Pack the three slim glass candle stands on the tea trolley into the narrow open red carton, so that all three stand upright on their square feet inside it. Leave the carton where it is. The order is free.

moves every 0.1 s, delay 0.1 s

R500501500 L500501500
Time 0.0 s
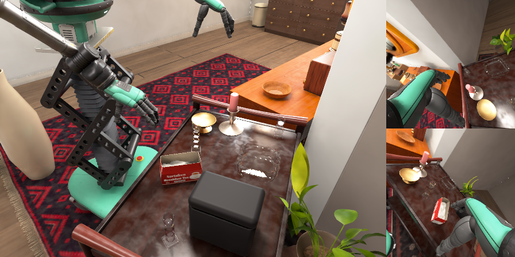C537 R460613406500600501600500495096t515488623i521606624m504606625r487607622l472604602e391502370 L519569472500600500400500504096t515512623i521394624m504394625r487393622l472396602e478541555

hold
Ri501500500r500489501l500498501
Ri502500500m501500500r500458494l502476507
Ri502500500m502500500r502437467l506446496
Rm502500500r503449447l507439468
Rr502477457l505461455
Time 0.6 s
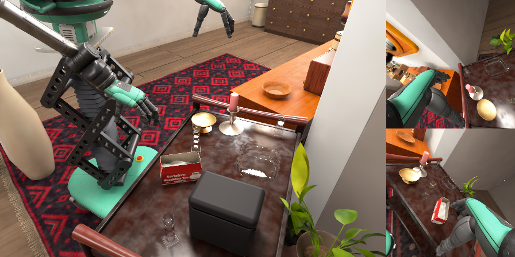C537 R460613406500600501600500495096t515488623i523605624m505606625r488562613l474577609e391502370 L519569472500600500400500504096t515512623i521394624m504394625r487393622l472396602e478541555

Rl501489465
Rr500500496l500500486
Ri501498501r500501495l500501493
R503501501t500506501i500491501m500494500l501501496 L500501503
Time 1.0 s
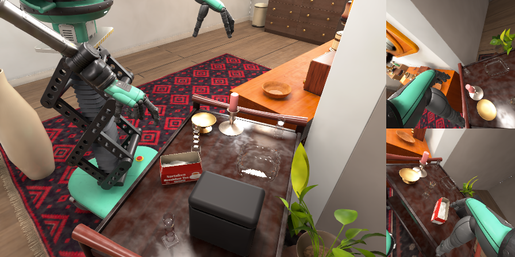C537 R460613406500600501600500495096t515488623i523606624m506606625r490539571l478538563e390502370 L519569472500600500400500504096t515512623i521394624m504394625r487393622l472396602e478541555

R508499503t500511501i500486501m500488500 L501500508500501500500
R519495506t500511501i500488500m500488500 L502499518500502500500
R531491510t500512500i500490500m500488500 L504498529500503500500
R542488514t500513500i500489500m500488500 L505498540500504500500
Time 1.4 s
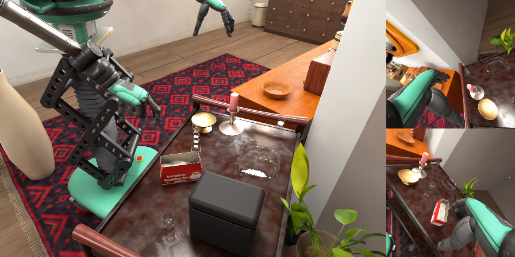C537 R463612407500600501600500494081t515498624i523592626m506596625r490540566l479539559e392503370 L519568475500600500400500505096t515512623i521394624m504394625r487393622l472396602e478541558

R549485517499500500500t500513500i500490500m500488500 L506497548500505500500
R553484518t500505500i500499500m500498500 L507496553500505501500e485495549
R554484517499501499500t501518498i500493499m500492498r500500498l500500498 L507495555500505501500e482493549
R555483517t500503500i500498500m500496500r501500500l500500501 L507495554500505500500e479493547
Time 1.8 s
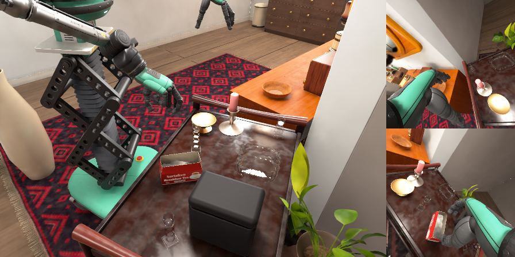C537 R482606413500600500600500494056t515511624i523581626m506583625r490540566l479539559e400514367 L521567493500600500401500511096t515512623i521394624m504394625r487393622l472396602e473541576

R555483517t500511499i500492499m500492499r500500499l500500499 L507496554501505500500e476494544
R555482517t499494501i500501500m500500501r500500501l500500501 L507496550501505500500e476492538
R555483517499501499500e542545516 L506497544500504501500
R555484517e546537521 L504499533500503501500
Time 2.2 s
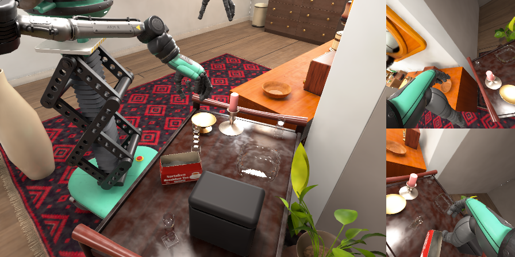C537 R504599420500600501600500493041t515520624i523576625m506577625r490540565l479539559e412536368 L524564514501600500402501519096t515512623i521394624m504394625r487393622l472396602e464539594

R556483517499501499500e548530525 L503498522500502500500
R556483516e548522528 L502499511
R555484516500501499500
R555483516500502498500
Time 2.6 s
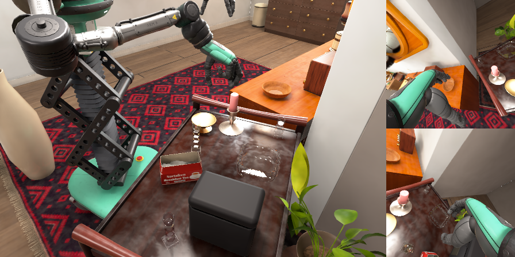C537 R526591427499600501600501493050t514514625i523579625m506579625r490540566l478539559e431550378 L525563524500600500402500522096t515512623i521394624m504394625r487393622l472396602e458537601

R555483516499502498500 L500501500
R556483516
R556483516499501499500
R552484515
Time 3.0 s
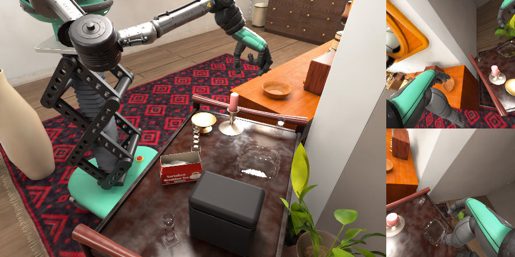C537 R547584434499600501600501492050t514514625i523579625m506579625r490540566l478539559e450552393 L526563524500600500402500522096t515512623i521394624m504394625r487393622l472396602e458538601

R547485512499502498500
R537489508
R525493505
R513497502
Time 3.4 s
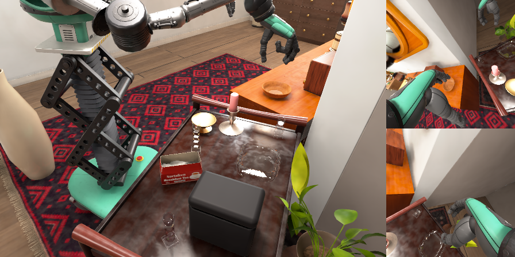C537 R566578441499600500600502491050t514514625i523579625m506579625r490540566l478539559e464546409 L526564524500600500402500522096t515512623i521394624m504394625r487393622l472396602e458538601

R505499499
hold
hold
R500502499
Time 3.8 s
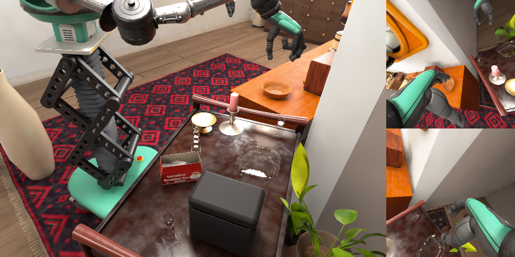C537 R569577441500600500600500490050t514514625i523579625m506579625r490540566l478539559e466544412 L526563524500600500402500522096t515512623i521394624m504394625r487393622l472396602e458538601

hold
hold
R500502499
L500502500
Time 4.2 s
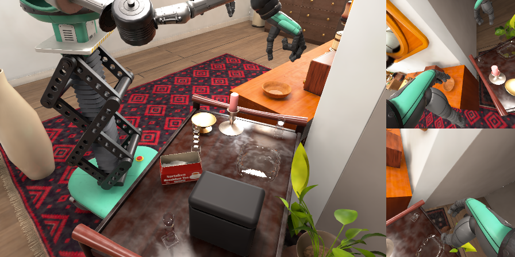C537 R569577441500600500600500490050t514514625i523579625m506579625r490540566l478539559e466545412 L526563524500600500402500522096t515512623i521394624m504394625r487393622l472396602e458538601

hold
hold
hold
R500501500 L499502500
R500505500e501501500 L499505500e501506498
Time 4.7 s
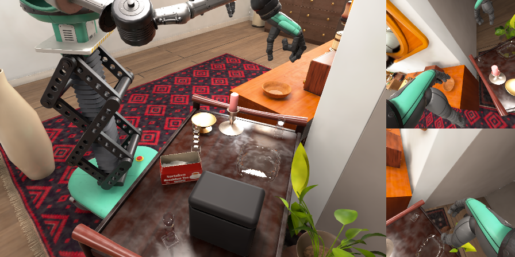C537 R569578441500600500600500490050t514514625i523579625m506579625r490540566l478539559e466545412 L526564524500600500402500522096t515512623i521394624m504394625r487393622l472396602e458538601

R500510500e502510501 L500510500e502516497
R500517501e502520502 L500517500500500501500e504524496
R501523501e503527502 L501522500e504529497
R501527500e503530502 L501526500e504532497
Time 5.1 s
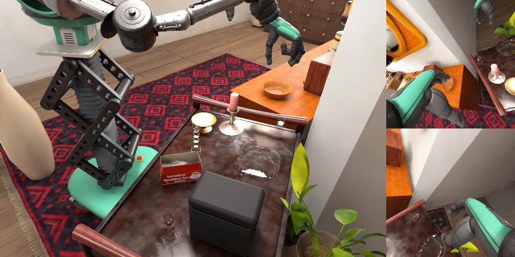C537 R569582441500600500600500490050t514514625i523579625m506579625r490540566l478539559e466549412 L525569525500600500402500522096t515512623i521394624m504394625r487393622l472396602e458543600

R500528500500500501500e503531501 L500528500e503532498
R500526500e503530500 L500526500e504530498
R500525500e503529499 L500524500e505529498
R500524501e503529499 L500523500e505528498
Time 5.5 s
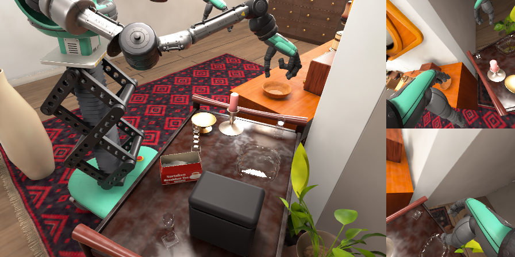C537 R569593441499600500599501490050t514514625i523579625m506579625r490540566l478539559e467562412 L526579524500600500402500522096t515512623i521394624m504394625r487393622l472396602e459557599

R500524500e503528499 L500523500e505527499
R500522500e504527498 L500523500e506526499
R500522500e504528498 L500523500e506527499
R500524501e504529498 L500524500500500501500e506529498
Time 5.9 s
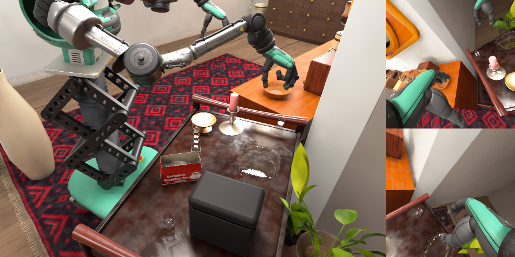C537 R569603441499600500599501490050t514514625i523579625m506579625r490540566l478539559e468574412 L526588524500600500402500522096t515512623i521394624m504394625r487393622l472396602e461568599

R500524500e504528498 L500523500e507528498
R500523500e504528498 L500523500e507527499
R499523500e505529499 L500523500e507527499
R499523500e505529499 L499523500e507528499
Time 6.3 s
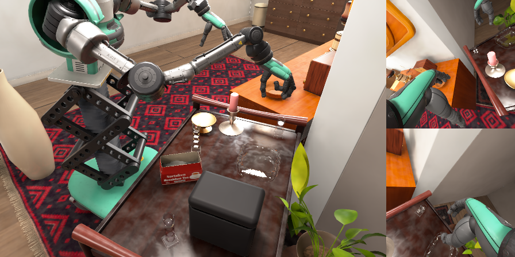C537 R570612441499600500599501490050t514514625i523579625m506579625r490540566l478539559e469586411 L526597525499600500402499522096t515512623i521394624m504394625r487393622l472396602e463580599

R500522500e505528499 L499522499e507528498
R500521500e506527499 L500522500e508527498
R500521501e506528499 L500522500e508528498
R500522500e506530499 L500521500e508529498
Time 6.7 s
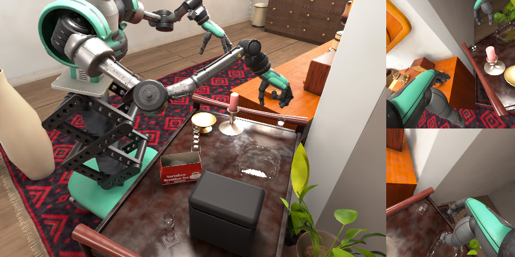C537 R569620441499600500599501490050t514514625i523579625m506579625r490540566l478539559e471599411 L526606524499600500402499522096t515512623i521394624m504394625r487393622l472396602e465592599

R500521500e506530499 L499521500e509529498
R499519500e507530500 L500519500500500499500e510529497
R499514500e509529500 L500515501e512529496
R499508501500500499500e508522502 L499509500e511523495
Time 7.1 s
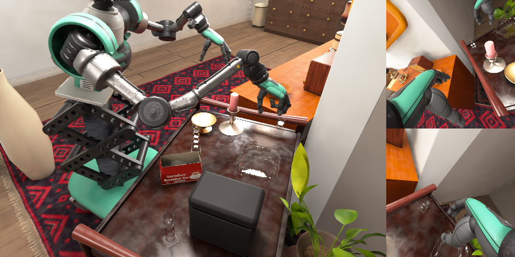C537 R569628441499600500599501490050t514514625i523579625m506579625r490540566l478539559e473611410 L526614524499600500402499522096t515512623i521394624m504394625r487393622l472396602e467604598

R500502501e505511503 Le508512495
R500498500 L499500500
hold
L499503500500500500500
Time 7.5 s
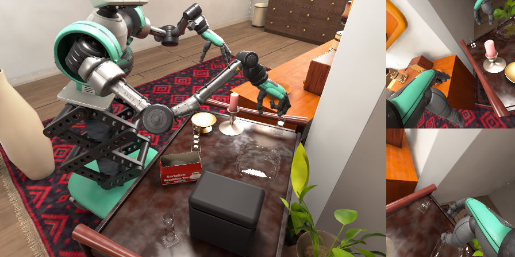C537 R570628441500600500599500490050t514514625i523579625m506579625r490540566l478539559e474618411 L526614524500600500402500522096t515512623i521394624m504394625r487393622l472396602e470611597

hold
hold
R504503503 L500502500
R509504506
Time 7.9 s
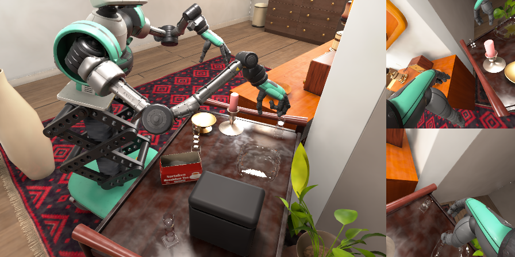C537 R569629441500600500599500490050t514514625i523579625m506579625r490540566l478539559e474618411 L526615524500600500402500522096t515512623i521394624m504394625r487393622l472396602e470611597

R518507512
R526510516
R535513521500501500500
R539516524
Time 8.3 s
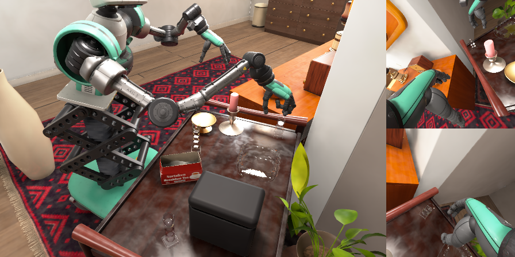C537 R577631446499600500599501490050t514514625i523579625m506579625r490540566l478539559e478615416 L525615524500600500402500522096t515512623i521394624m504394625r487393622l472396602e470611597

R536519522500502499500
R528520518
R517519510
R508515504
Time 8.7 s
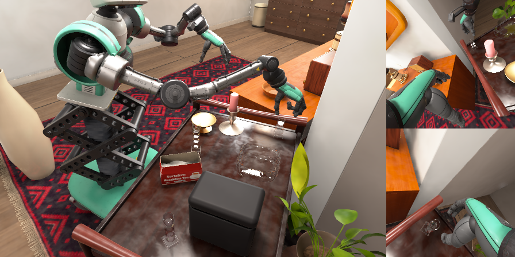C537 R590639455499600500599501488050t514514625i523579625m506579625r490540566l478539559e486607429 L526615524500600500402500522096t515512623i521394624m504394625r487393622l472396602e470611597

hold
R500504500
hold
hold
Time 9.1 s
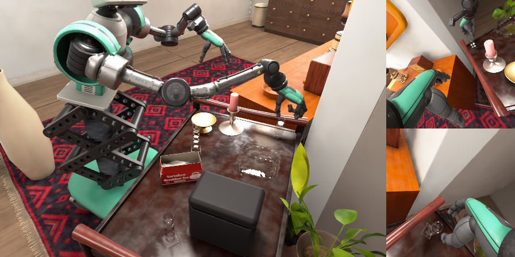C537 R591641455500600500599500488050t514514625i523579625m506579625r490540566l478539559e486606431 L525615524500600500402500522096t515512623i521394624m504394625r487393622l472396602e470611597

hold
R498500503500501500500
R496500506500502500500
R493500509499503500500
R492502510499504500500
